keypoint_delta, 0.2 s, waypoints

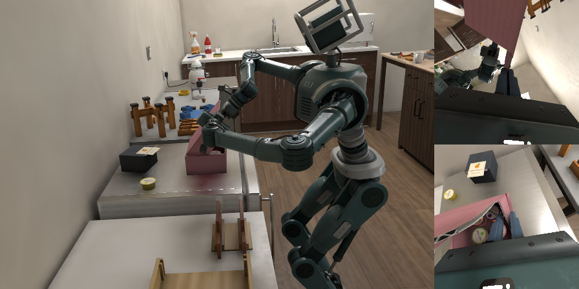R -50 480 1524, -74 67 2, 6 4 100, 16. L -39 395 1350, 3 -1 100, -76 -65 2, 2. Base. Camera 671, -3 35 94, 100 7 0

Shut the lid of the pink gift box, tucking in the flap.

R501499500500500499500500499 L500500501498498500505503500 B500500500
